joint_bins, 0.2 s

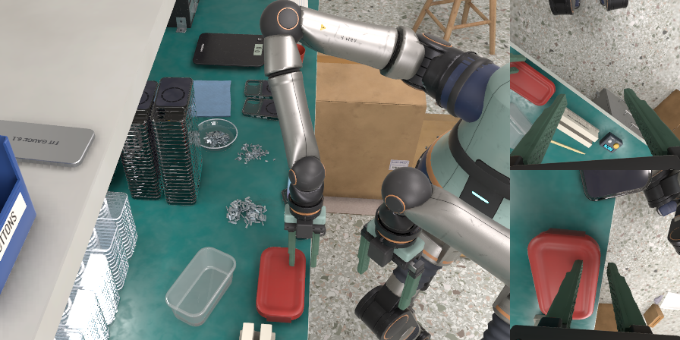R joints -63 139 29 120 -98 35 -152, 377 -214 36, 11 13 -98, -71 70 1, 34. L joints 97 13 -84 91 -83 98 -101, 410 6 233, 0 0 -100, 0 100 0, 80. Torso joints 315. Camera 918 304 1071, -44 -55 -71, -77 64 -2

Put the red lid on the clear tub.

129 128 128 130 128 129 129 108 128 128 128 128 128 128 128 255 128
